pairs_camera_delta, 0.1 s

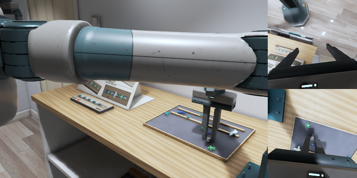R 260 163 807, 1 94 34, -80 -20 56, 19. L -553 -212 1043, 1 94 34, -94 -11 32, 128. Base. Camera 456, -1 -94 -34

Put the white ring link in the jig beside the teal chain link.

R: position x=+0 y=+0 z=-1 grip=-19 | L: position x=+0 y=+0 z=+0 rotation rx=+0.0 ry=+0.0 rz=-0.1 | base forward=+0 left=+0 turn_left=+0.0
